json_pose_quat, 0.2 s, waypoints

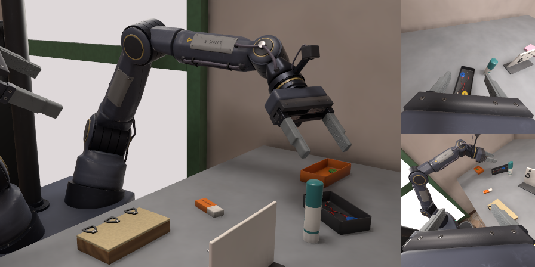R 384 -275 233, 23 85 -47, 83 -42 -35, 110. L 719 36 122, 67 -42 -62, -53 -85 0, 80. Camera 936 -723 340, -51 82 -25, 85 53 1
{"right": {"position": [0.384, -0.275, 0.233], "rotation": [0.389, -0.774, -0.372, -0.334], "gripper": 0.110}, "left": {"position": [0.719, 0.036, 0.122], "rotation": [0.120, 0.864, -0.248, 0.422], "gripper": 0.080}}

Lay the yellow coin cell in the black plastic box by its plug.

{"right": {"rotation": [0.388, -0.774, -0.372, -0.334]}, "left": {"position": [0.717, 0.037, 0.124], "rotation": [0.120, 0.864, -0.248, 0.421]}}
